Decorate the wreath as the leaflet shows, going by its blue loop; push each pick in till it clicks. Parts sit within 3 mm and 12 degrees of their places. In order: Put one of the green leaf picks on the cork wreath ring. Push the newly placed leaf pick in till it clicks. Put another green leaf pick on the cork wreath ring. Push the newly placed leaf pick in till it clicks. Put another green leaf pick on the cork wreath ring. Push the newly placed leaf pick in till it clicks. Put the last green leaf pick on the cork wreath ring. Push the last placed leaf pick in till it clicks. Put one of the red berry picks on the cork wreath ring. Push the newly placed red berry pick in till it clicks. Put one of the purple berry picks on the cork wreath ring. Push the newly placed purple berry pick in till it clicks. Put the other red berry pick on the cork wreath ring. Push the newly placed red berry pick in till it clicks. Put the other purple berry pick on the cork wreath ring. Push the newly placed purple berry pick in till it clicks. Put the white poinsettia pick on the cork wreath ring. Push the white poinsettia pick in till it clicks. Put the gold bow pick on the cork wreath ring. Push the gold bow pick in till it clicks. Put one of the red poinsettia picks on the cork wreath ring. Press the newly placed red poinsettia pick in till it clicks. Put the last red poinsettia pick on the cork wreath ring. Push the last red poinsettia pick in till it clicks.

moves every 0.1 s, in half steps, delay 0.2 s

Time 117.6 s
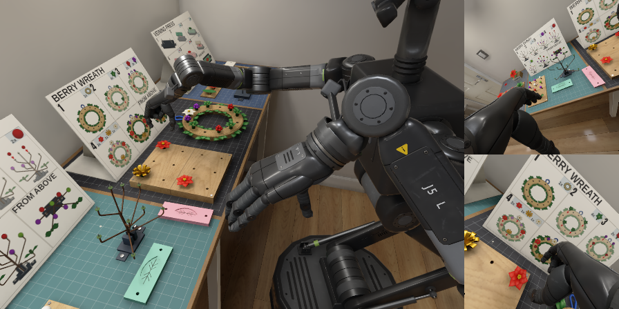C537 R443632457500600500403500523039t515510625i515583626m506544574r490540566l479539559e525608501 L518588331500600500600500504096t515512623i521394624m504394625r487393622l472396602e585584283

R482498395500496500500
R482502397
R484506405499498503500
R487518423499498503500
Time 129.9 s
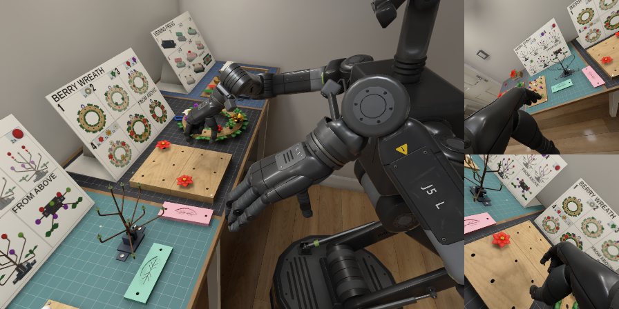C537 R477632437501600501400501492030t515515624i515578625m507543575r490540566l478539559e529617506 L518588331500600500600500504096t515512623i521394624m504394625r487393622l472396602e585584283

R469506407499486503500
R474516422498488501500
R480526437498488501500e490500452
R490532467e500506478
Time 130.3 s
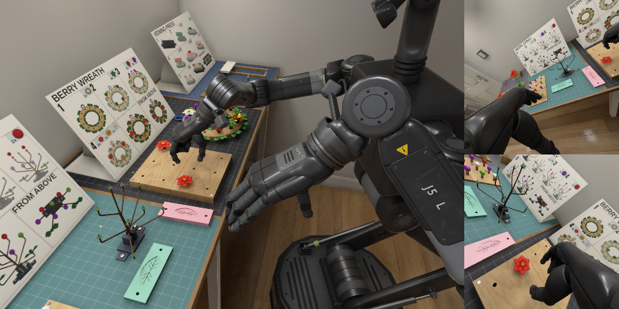C537 R470634417501600500402501481030t515515624i515578625m507543575r490540566l478539559e524616489 L518588331500600500600500504096t515512623i521394624m504394625r487393622l472396602e585584283

R498534490
R501534502
R502530504
R501516502
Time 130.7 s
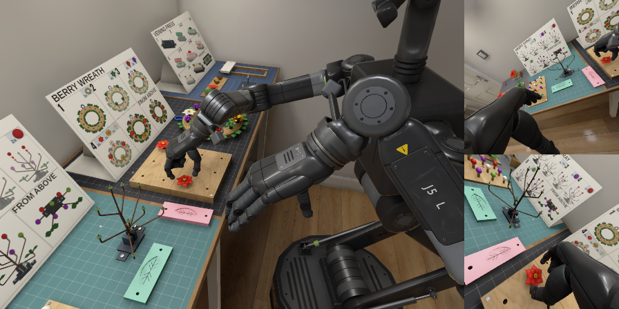C537 R469642412500600500403500478030t515515624i515578625m507543575r490540566l478539559e524618486 L518588331500600500600500504096t515512623i521394624m504394625r487393622l472396602e585584283

R501504502
hold
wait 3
R503498503
hold
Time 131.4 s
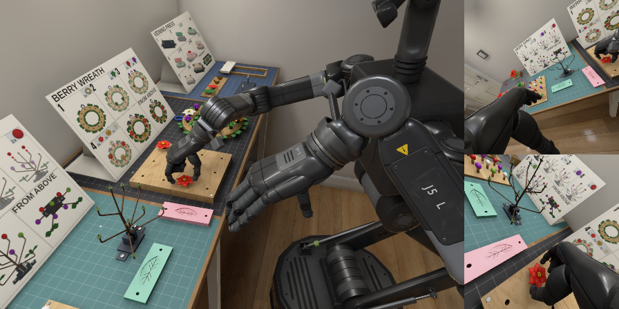C537 R469644412500600500402500478030t515515624i515578625m507543575r490540566l478539559e525619487 L518588331500600500600500504096t515512623i521394624m504394625r487393622l472396602e585584283

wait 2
Rt500505500i500496500
R503496501
Rt500505500i500496500
Rt500504500i500496500
Rt500503500
Rt500499500i500501500
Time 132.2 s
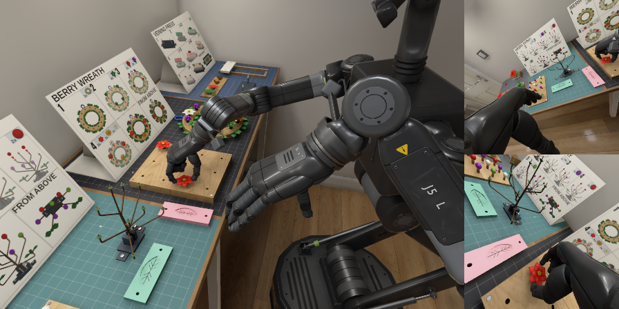C537 R469644412500600500402500478024t515520624i515574625m507543575r490540566l478539559e525619487 L518588331500600500600500504096t515512623i521394624m504394625r487393622l472396602e585584283

Rt500503500i500497500m500500499r500500499
Rt500508499i501493499m500500497r500500497l501500498
Rt500512498i501489498
Rm500500497r500500497l501500497
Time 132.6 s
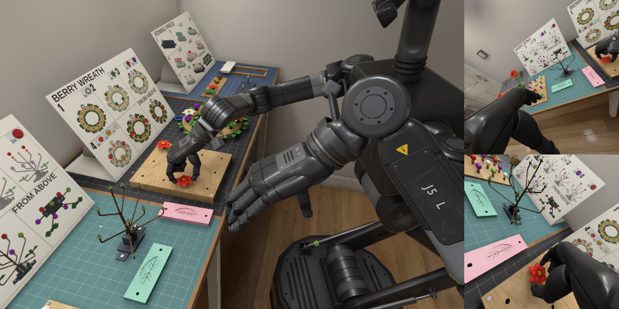C537 R469644412500600500402500478023t515521624i515573625m507543574r490541566l478539559e525619487 L518588331500600500600500504096t515512623i521394624m504394625r487393622l472396602e585584283

R501488502t501511498i501489498m500500497r500500497
R502474504t501506499i501492499m500500497l501500498
R502456506t500503500i500496500m500500497r500500497l500500498
R504444509500498500500i500497500m500500497l500500498
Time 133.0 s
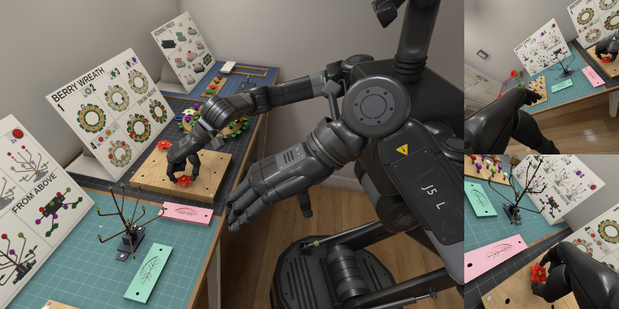C537 R469643412500600500402500478017t515525624i516570625m507544570r490540562l479539556e524618487 L518588331500600500600500504096t515512623i521394624m504394625r487393622l472396602e585584283

R506442530500492500500t500503500i500496500r500501498l500501498
R509450563500486500500t500504499i500496499l500501499
R513462588500482500500t500505499i500496499
R514478600500478500500t500506499i500495499e528496592
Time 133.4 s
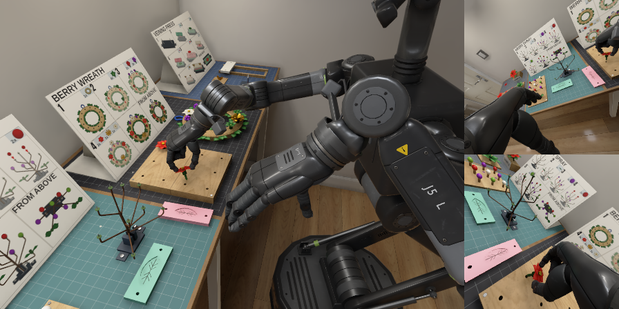C537 R469632417500600500403500474017t515525624i515569625m507544567r490541559l479540554e524614492 L518588331500600500600500504096t515512623i521394624m504394625r487393622l472396602e585584283

R515492602500478500500t501507499i501493499m500501499e536500595
R515498602499478498500t501508499i501492499r499501499l500501499e543502591
R514498600499476498500t501507499m500501498r499501498
R515498602500476500500i501491498l500501498
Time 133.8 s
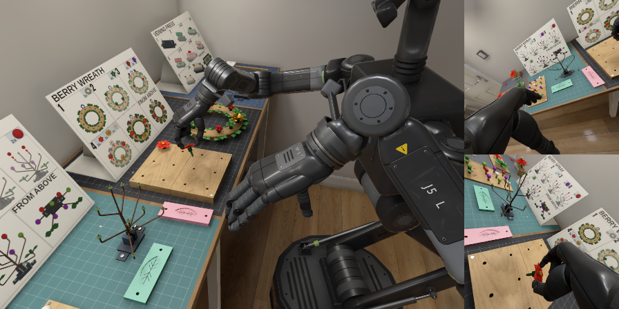C537 R472628438499600500409500459015t515526624i515569625m507544566r490541559l479540553e531614513 L518588331500600500600500504096t515512623i521394624m504394625r487393622l472396602e585585283

R516498604500478500500m500500498r500501498
R515500602500478500500t501508498
R515500602500478500500
R515504596500478500500
